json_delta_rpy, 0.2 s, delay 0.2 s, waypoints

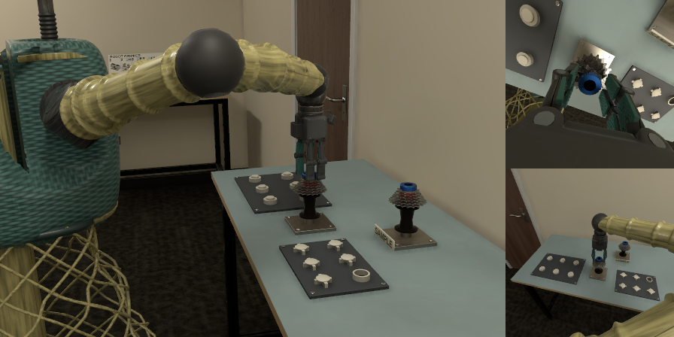R 608 -398 153, 0 1 -100, -9 -100 -1, 48. Base. Camera -95 -1577 564, 40 87 -28, 91 -42 -3

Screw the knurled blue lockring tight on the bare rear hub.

{"arm": {"position": {"x": -0.6, "y": -0.3, "z": 0.4}, "rotation": {"roll": -0.2, "pitch": -0.5, "yaw": 47.3}}, "base": {"forward": -0.2, "left": 0.1, "turn_left": 0.0}}
